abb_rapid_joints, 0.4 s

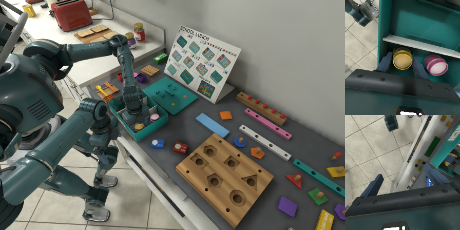R joints 110 42 -103 119 -77 83 -96, 379 -137 129, 0 0 -100, 16 99 0, 110. L joints 92 19 -102 95 91 -79 27, 442 35 30, 0 0 -100, 75 66 0, 54. Torso joints 374. Base. Camera 641 -516 730, -5 67 -74, 100 3 -3
T_ROB_R: MoveAbsJ [109.9,41.6,-103.3,118.7,-76.6,83.0,-96.2], vmax, fine, tool0;
T_ROB_R: g_MoveTo 110.0;
T_ROB_L: MoveAbsJ [92.4,19.4,-102.1,95.1,91.3,-78.9,26.6], vmax, fine, tool0;
T_ROB_L: g_MoveTo 53.9;
Set_torso [374.0];
Set_base [0.0,0.0,0.0];

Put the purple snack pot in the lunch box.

T_ROB_R: MoveAbsJ [109.9,41.4,-103.2,118.6,-76.5,83.0,-96.1], vmax, fine, tool0;
T_ROB_L: MoveAbsJ [98.0,24.2,-98.8,99.0,96.3,-83.6,31.2], vmax, fine, tool0;
Set_base [0.1,-0.1,0.0];
